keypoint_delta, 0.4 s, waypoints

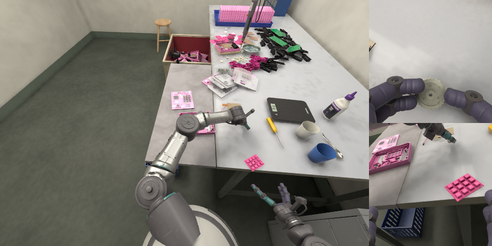R 264 484 114, -11 39 91, 98 19 4, 83, tips 0 -50 96, 8 49 97, -8 49 97. L 309 586 449, 54 77 35, 40 13 -91, 16, tips 0 16 85, 8 -10 84, -8 -14 85. Camera 610, 0 79 61, 100 0 0

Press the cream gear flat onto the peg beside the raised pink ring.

R500500500 L437480480474498546476502514t500497499i500501500m500503499
